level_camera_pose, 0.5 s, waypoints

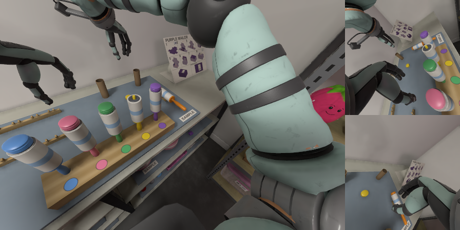R -169 178 454, 2 100 3, 34 -3 94, 27, tips 12 19 105, 18 59 105, 4 59 105. L -248 188 227, 0 100 -2, -16 -2 -99, 49, tips 13 -8 105, 18 -70 105, 3 -70 105. Base. Head -29 37. Camera 1304, 7 73 68, 100 -10 0
R458545364502600503534497594027t500500500i500500500m500500500 L438547307500600498484498401049t500500500i500500500m500500500 B500500500 E500500

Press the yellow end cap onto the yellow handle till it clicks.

Ri500500501 B553400625
